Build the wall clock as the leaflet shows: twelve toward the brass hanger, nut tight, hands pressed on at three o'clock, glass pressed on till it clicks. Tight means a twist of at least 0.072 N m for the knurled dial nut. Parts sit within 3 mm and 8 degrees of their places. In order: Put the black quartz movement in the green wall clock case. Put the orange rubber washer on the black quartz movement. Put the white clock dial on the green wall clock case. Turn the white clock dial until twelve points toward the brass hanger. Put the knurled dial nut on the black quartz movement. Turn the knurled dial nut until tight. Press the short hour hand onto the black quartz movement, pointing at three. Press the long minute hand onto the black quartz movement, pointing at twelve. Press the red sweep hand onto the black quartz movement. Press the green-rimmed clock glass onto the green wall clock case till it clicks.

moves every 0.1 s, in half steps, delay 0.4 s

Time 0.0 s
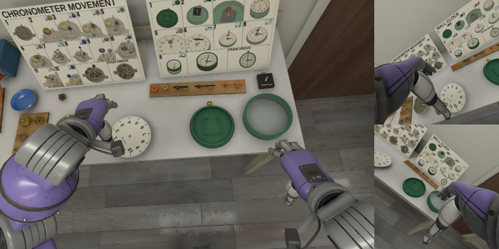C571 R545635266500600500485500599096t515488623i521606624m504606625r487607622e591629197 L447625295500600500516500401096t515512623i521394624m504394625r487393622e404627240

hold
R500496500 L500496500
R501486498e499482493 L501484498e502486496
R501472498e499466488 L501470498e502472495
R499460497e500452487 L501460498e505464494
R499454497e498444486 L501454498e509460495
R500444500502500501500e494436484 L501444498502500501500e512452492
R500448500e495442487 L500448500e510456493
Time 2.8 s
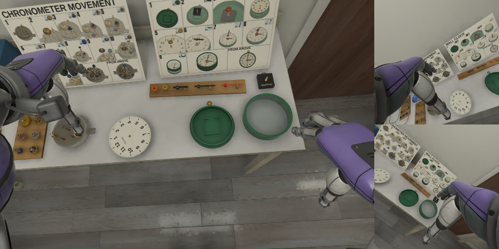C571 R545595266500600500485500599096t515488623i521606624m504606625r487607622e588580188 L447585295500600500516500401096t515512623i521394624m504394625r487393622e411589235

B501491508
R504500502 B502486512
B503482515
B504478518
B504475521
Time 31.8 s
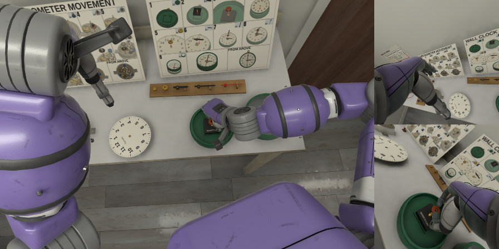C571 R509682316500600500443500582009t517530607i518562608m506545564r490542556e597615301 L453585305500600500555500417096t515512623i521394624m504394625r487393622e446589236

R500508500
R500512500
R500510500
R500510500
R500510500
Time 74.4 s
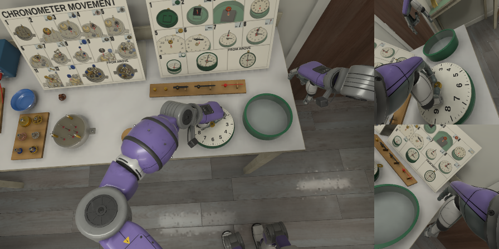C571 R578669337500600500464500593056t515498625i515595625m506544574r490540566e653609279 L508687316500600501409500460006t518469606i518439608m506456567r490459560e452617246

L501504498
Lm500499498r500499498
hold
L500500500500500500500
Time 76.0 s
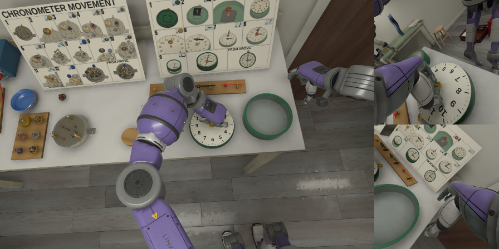C571 R578669337500600500464500593056t515498625i515595625m506544574r490540566e653609279 L509687316501600501405500532007t517469606i518439608m506455564r490457557e467624259

Li500499500m500500506r500502506
L500500500499492502500m500501505r500501505
L498498499499458502500m500501504
L496496498500422500500e432486447
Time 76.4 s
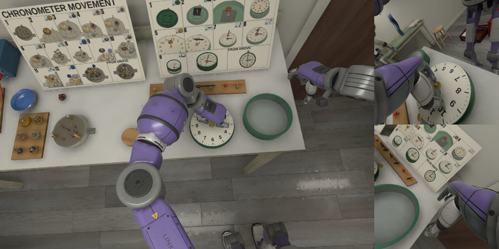C571 R578669337500600500464500593056t515498625i515595625m506544574r490540566e653609279 L509688316501600501405500532016t517474606i517432608m506455566r490458558e467624259

L496496498501402498500r500500501
L496498498501400498500e438468443
L500500500502416496500
L500498500502428496500e479446479
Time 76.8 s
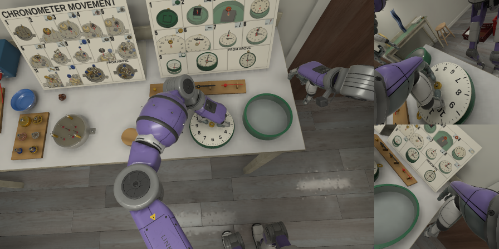C571 R578669338500600500464500593056t515498625i515595625m506544574r490540566e653609279 L509688316499600500402499520016t517475606i517431608m506456573r490460565e464624257

L498498499501434498500
L499498497500438500500e500442496
L502500496498444499500e498476495
L501500498499446497500e493514492
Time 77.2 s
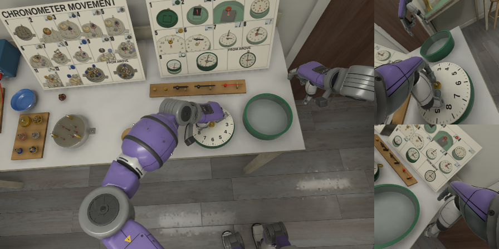C571 R578669337500600500464500593056t515498625i515595625m506544574r490540566e653609279 L508687316499600500411499453016t517475606i517431608m506456574r490460566e452618245

L499504497500440500500e486548487
L498500499500422500500e495558496
L497498501502406501500
L497498501502400501500
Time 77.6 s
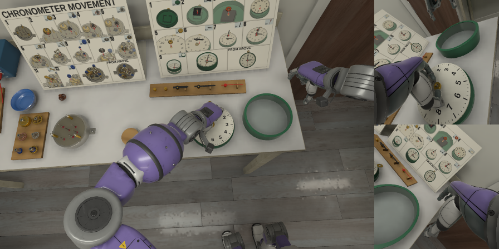C571 R578668337500600500464500593056t515498625i515595625m506544574r490540566e653608279 L508687315499600500441500419016t517475606i517431608m506456574r490460566e451608244

L500500500502398501500
L500500500500398500500e558518557
L499502497499400502500
L502502496499398502500e574508560
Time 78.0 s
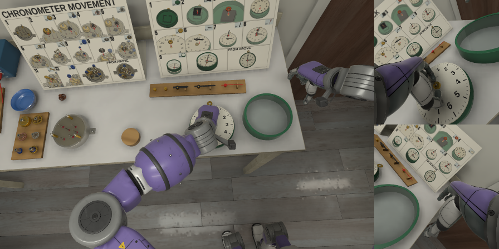C571 R578668337500600500464500593056t515498625i515595625m506544574r490540566e653609279 L507687315500600499492499400016t517475606i517431608m506456574r490460566e450617244

L502502496497398501500
L503500499497398501500e580498552
L504502495497400501500e580474547
L503502497497398501500e581456544
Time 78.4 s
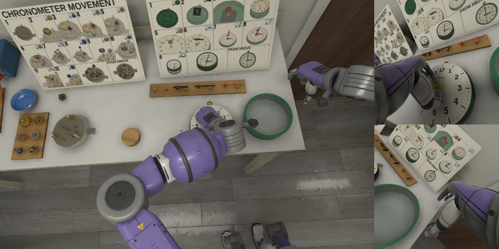C571 R578669337500600500464500593056t515498625i515595625m506544574r490540566e653609279 L507687315501600501562500421016t517475606i517431608m506456574r490460566e460622254

L503502499497410501500t500496500i500504500e569468531
L503500499499448502500t500495500i500506500
L501500498
Li501506500
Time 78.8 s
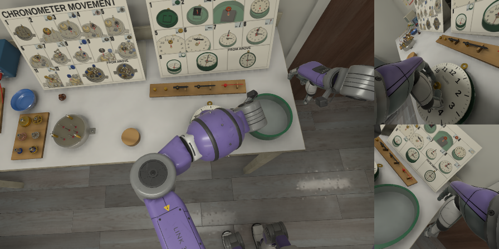C571 R578669337500600500464500593056t515498625i515595625m506544574r490540566e653609279 L508688314501600501599500484016t517475606i517431608m506456574r490460566e476622264

Lt500503500i501506500
L500500500498500499500i501506500
Lt500500499i500501499
Lt500496499i500502498m500500499r500500498
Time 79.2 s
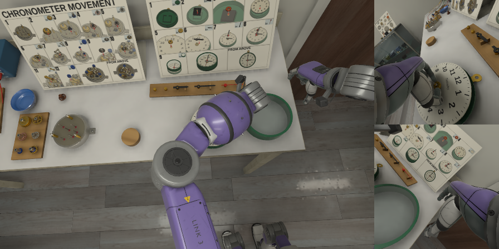C571 R578669337500600500464500593056t515498625i515595625m506544574r490540566e653609279 L508688314500600500597500525009t517471607i518436608m506456574r490460566e485618268

L502500501500514500500t500496499m500500497r500500497
L499500502502554501500i500503498
L497502503500592500500i501504498m500500497r500500497e448466479
L495500502500608500500t500498499i501505498m500500497r500500497
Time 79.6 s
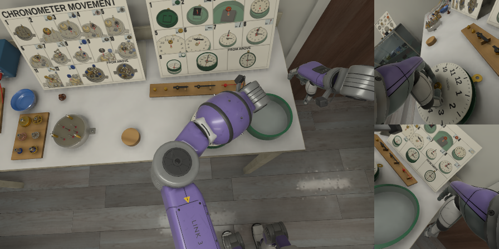C571 R578669337500600500464500593056t515498625i515595625m506544574r490540566e653609279 L508688314500600499597500525009t517473606i518441609m506456574r490460566e485618268

L497500503500610500500m500500497e432466465
L498502504500612500500t500497499i501506498m500500497r500500497
L498502504500610500500t500496498i501507497m500500497e427476449
L499502502500612500500m500500497r500499497
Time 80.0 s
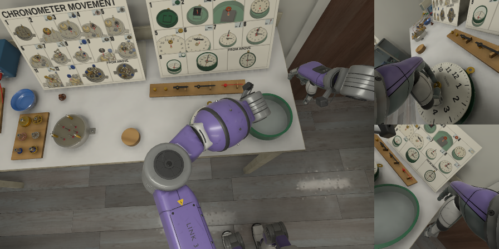C571 R578669337500600500464500593056t515498625i515595625m506544574r490540566e653609279 L508688314500600500599500489007t517470606i518440608m506456571r490460563e479614266

L501502503500612500500m500500497e434480442
L501502503499610497500m500500497r500499498
L502504501499600497500m500499498r500499499e468476464
L502502501501574498500
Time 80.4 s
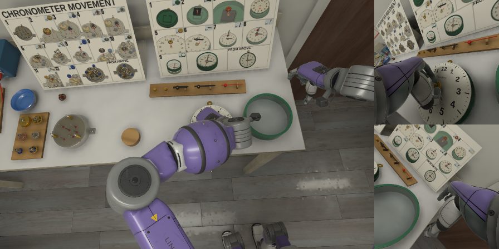C571 R578669337500600500464500593056t515498625i515595625m506544574r490540566e653609279 L507688315499600500559500419006t517469606i518440609m507456567r490460559e464608257

L502502501500548500500
L502504501500536500500r500499499
L500504500498534499500
L500502500498534499500
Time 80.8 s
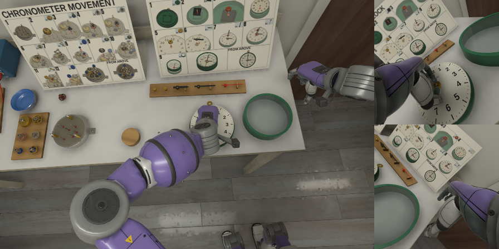C571 R578669337500600500464500593056t515498625i515595625m506544574r490540566e653609279 L507688315500600500483500401006t517468606i518439609m507456563r490458557e454603247

L499502502500532500500e510490507
L501502503502536501500
L501504503500542500500e464576482
L501504503500544500500e470586484
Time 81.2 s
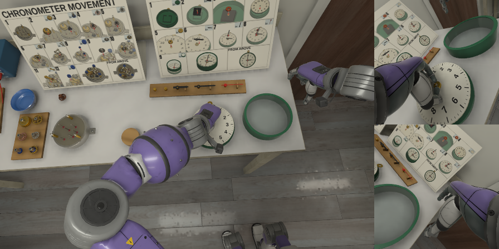C571 R578669337500600500464500593056t515498625i515595625m506544574r490540566e653609279 L508688315500600500453500412006t517468606i518439609m507455563r490457556e456598247

L499504502500544500500e484582493
L500504500497548501500e495576498
L500504500497570501500e514580513
L500504500498594499500
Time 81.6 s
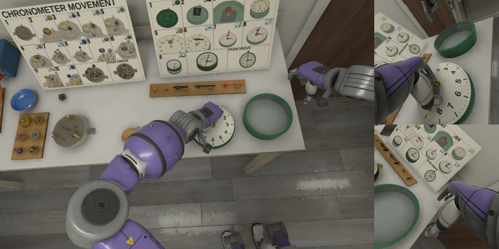C571 R578668337500600500464500593056t515498625i515595625m506544574r490540566e653609279 L508688316500600501430500428006t517468606i518439609m507455563r490457556e454603247

L501504498498608499500
L503504497498608499500e585522569
L503504497498574499500
hold
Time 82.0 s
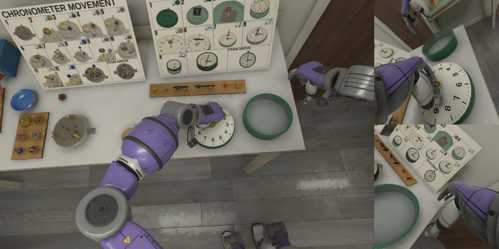C571 R578669337500600500464500593056t515498625i515595625m506544574r490540566e653609279 L508688316499600501408499461006t518468606i518439609m507455563r490457556e453619247

hold
hold
L500500500500500500500
hold
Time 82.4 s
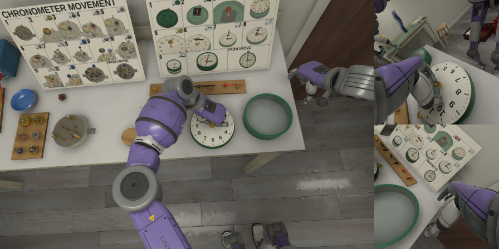C571 R578669338500600500464500593056t515498625i515595625m506544574r490540566e653609279 L509688316501600501404501529006t518468606i518439609m507455563r490457556e466625258

hold
hold
Lt500498499
Lt500499499i501503498
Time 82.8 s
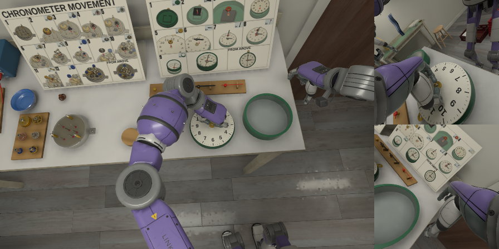C571 R578669337500600500464500593056t515498625i515595625m506544574r490540566e653609279 L509688316501600501405500532006t518468606i518439609m507455563r490457556e467625258

L499504497497500501500t500501500i500499500
hold
Lt500502500i499498500
Lt500503500i499497500
Lt500505502i499496500
Lt500505500i500494499m500501505r500502504
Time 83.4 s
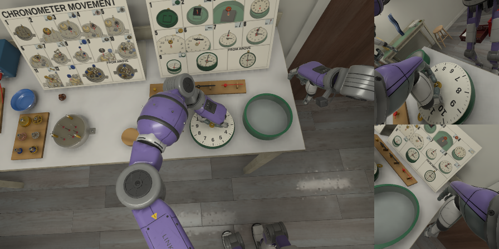C571 R578669337500600500464500593056t515498625i515595625m506544574r490540566e653609279 L509688316501600500405500531007t517469606i518439608m507455563r490457556e467625258

Lt500503500i500496499m500502507r500503506
Lm500502508r500503507
L500500500500498500500m500500506r500501506
L498498499500468500500
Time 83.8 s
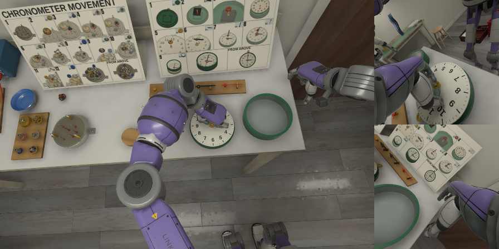C571 R578669337500600500464500593056t515498625i515595625m506544574r490540566e653609279 L509688315500600500405500531013t517473607i517435609m507455563r490457556e467625259

L498496499500428500500m500499502r500499503
L496496498500402500500e423478437
L496498498500394500500
L498498499501408498500e456450458
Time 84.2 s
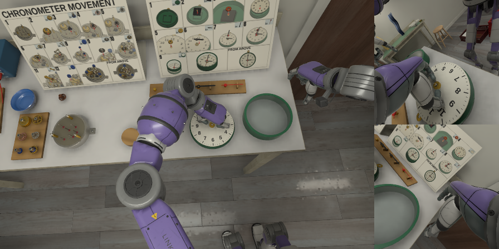C571 R578669337500600500464500593056t515498625i515595625m506544574r490540566e653609279 L509688315500600500404500528015t517475606i517432608m507457572r490460564e467625258

L500498500503426497500
L500498500503434499500m500500501
L501500498501440498500e501444498
L501498498499444497500
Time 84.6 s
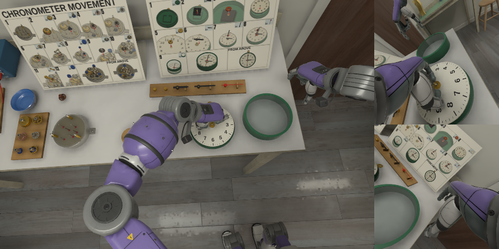C571 R578669337500600500464500593056t515498625i515595625m506544574r490540566e653609279 L508688315499600499408499461016t517475606i517432608m507456574r490460566e453621247

L499500497498448499500
L499502497500446500500
L500500500500440500500e499516502
L500500500500424500500
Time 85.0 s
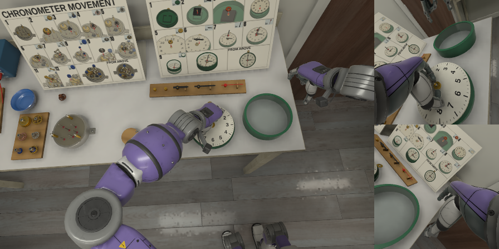C571 R578669337500600500464500593056t515498625i515595625m506544574r490540566e653609279 L508688315499600500437500423016t517475606i517432608m507456574r490460566e450609244

L500498500500406500500e522526528
L497496501502396501500
L498500499502394501500e553518553
L501502498500394500500
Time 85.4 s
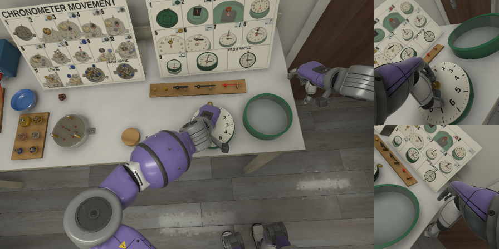C571 R578669337500600500464500593056t515498625i515595625m506544574r490540566e653609279 L508688315500600499474499403016t517475606i517432608m507456575r490460566e451608244

L501500498499392502500e574520560
L502502496497394501500
L502502496497394501500e575526547
L502504495497394501500
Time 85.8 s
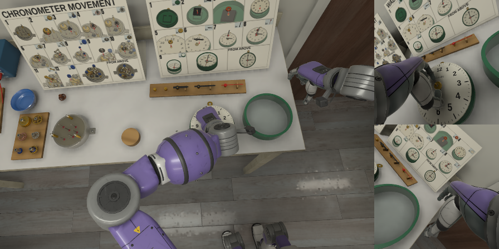C571 R578669337500600500464500593056t515498625i515595625m506544574r490540566e653609279 L507687315501600500548500412016t517475606i517432608m507456575r490460566e457613252

L504506495497402501500t500497500i500503500e570514534
L503506497497440501500t500495500i500505500
L503500499499480502500
Lt500497500i500505500
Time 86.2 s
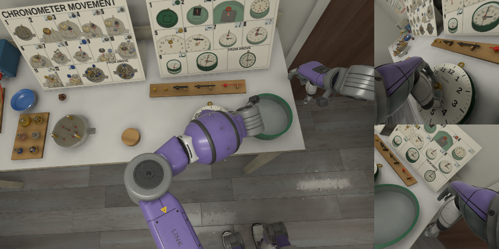C571 R578669337500600500464500593056t515498625i515595625m506544574r490540566e653609279 L507687314500600501596500471016t517475606i517432608m507456575r490460566e472618262

Lt500498500i500505500
Lt500502500i501505500
Li500501500
Lt500499499i500502499m500500499r500500499
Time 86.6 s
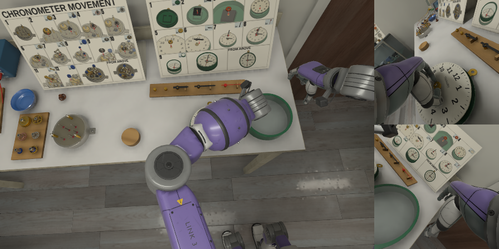C571 R578669337500600500464500593056t515498625i515595625m506544574r490540566e653609279 L508688314499600500600501507009t517471606i518436608m507456575r490460566e481620267

Lt501495498i501504497m500500497r500500497
Lt501494498i501505497
L500500500500510500500m500500497r500500497
L497502501500548500500t500494498i501507498m500500497r500500497e474480490
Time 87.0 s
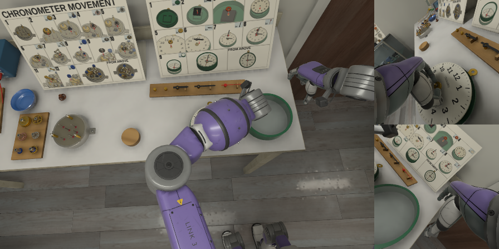C571 R578669337500600500464500593056t515498625i515595625m506544574r490540566e653609279 L508688314499600500600501507009t517472606i518439608m507456575r490460566e481620267

L497502503500588500500t500495498m500500497
L497502503500606500500i501507497m500500497r500500497
L497502503500610500500m500500497e426470455
L498502504498610499500m500500497r500499497
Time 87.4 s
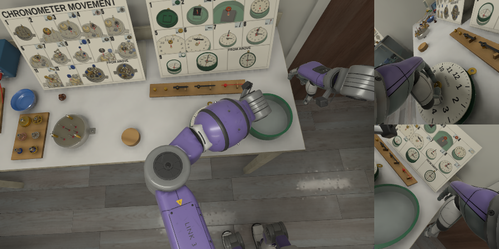C571 R578669337500600500464500593056t515498625i515595625m506544574r490540566e653609279 L508688314499600500600501500006t518469606i518439607m507456571r490460563e481620267

L500502504498608499500e430476446
L501502503501608498500m500500497r500499498
L502502501501608498500e445482447
L502502501500606500500m500499498r500499498
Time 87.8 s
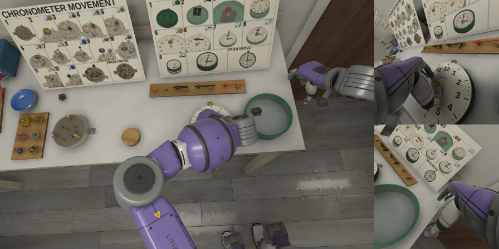C571 R578668337500600500464500593056t515498625i515595625m506544574r490540566e653609279 L507688314499600500572501430006t518469606i518439608m507456567r490459559e468613260

L504504500500598500500e484466477
L504504500501578498500e502452495
L503502499499554497500
L500502500498542499500
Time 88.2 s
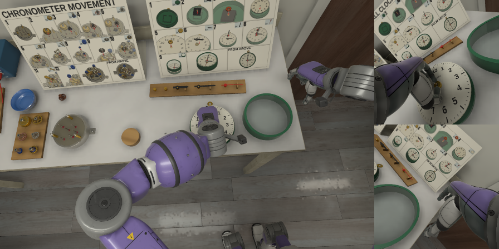C571 R578669337500600500464500593056t515498625i515595625m506544574r490540566e653609279 L507688315499600500501500400006t518468606i518439608m507456564r490458557e454609249

L499502502502538501500e506496505
L501502503502538501500e484540493
L501502503500544500500
L501504503498556499500e476594485
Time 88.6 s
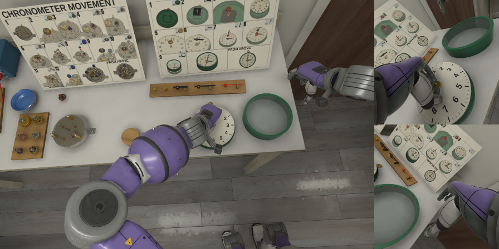C571 R578669337500600500464500593056t515498625i515595625m506544574r490540566e653609279 L508688315500600500450500414006t518468606i518439608m507455563r490457556e454600247

L500504500500564500500e491600496
L500504500500570500500e508582506
L500504500500586500500
L501504498497600501500
